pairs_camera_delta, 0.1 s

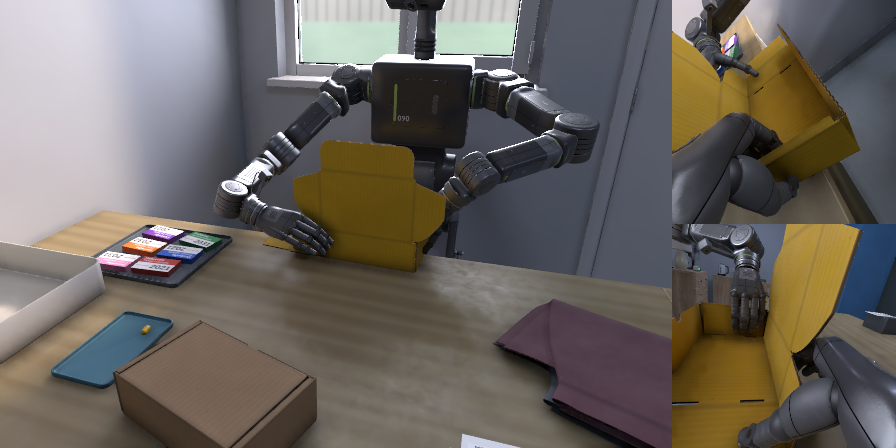R -52 47 1129, 64 66 40, 61 -11 -78, 88, tips 34 -3 124, 21 100 125, 4 100 125, -12 100 122, -28 100 105. L 192 56 1104, -2 92 40, 95 14 -27, 10, tips 16 -34 123, 21 -56 124, 4 -61 123, -12 -64 121, -27 -62 109. Base. Camera 1321, 0 -92 -40

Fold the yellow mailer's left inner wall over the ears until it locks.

R: position x=+0 y=+11 z=+7 rotation rx=-1.4 ry=-0.4 rz=-0.2 grip=+8 thumb thumb_x=-20 thumb_y=-14 thumb_z=-3 index index_x=+1 index_y=+0 index_z=+0 middle middle_x=+0 middle_y=-1 middle_z=+0 ring ring_x=+0 ring_y=+0 ring_z=+0 little little_x=+0 little_y=+0 little_z=-1 | L: position x=+1 y=+0 z=+0 rotation rx=+0.6 ry=+0.1 rz=+1.1 grip=-10 thumb thumb_x=+2 thumb_y=-21 thumb_z=-9 index index_x=-1 index_y=+13 index_z=-5 middle middle_x=+0 middle_y=+4 middle_z=-1 ring ring_x=+0 ring_y=+1 ring_z=+0 little little_x=+0 little_y=+3 little_z=+0 | base forward=+0 left=+0 turn_left=+0.0
